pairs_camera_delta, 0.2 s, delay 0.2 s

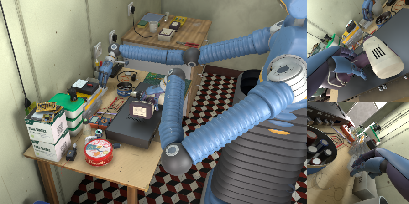R -303 -99 1870, -24 90 36, -27 29 -92, 1, tips 15 32 144, 24 48 142, 6 48 142, -9 36 58. L -3 23 1597, -9 81 58, 97 19 -11, 35, tips 10 -17 146, 22 -71 142, 6 -62 142, -9 -69 137. Camera 1071, 3 -81 -59

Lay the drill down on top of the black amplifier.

R: position x=+0 y=+5 z=+3 rotation rx=+0.0 ry=+0.1 rz=-0.1 grip=-1 thumb thumb_x=+0 thumb_y=+7 thumb_z=+0 index index_x=-1 index_y=-4 index_z=-2 middle middle_x=+0 middle_y=-4 middle_z=-2 ring ring_x=+0 ring_y=+0 ring_z=+0 | L: position x=+0 y=+1 z=+1 rotation rx=+0.5 ry=-0.4 rz=+0.6 grip=-15 thumb thumb_x=+1 thumb_y=-28 thumb_z=-2 index index_x=+0 index_y=+18 index_z=-6 middle middle_x=+0 middle_y=+9 middle_z=-4 ring ring_x=+0 ring_y=+6 ring_z=-2
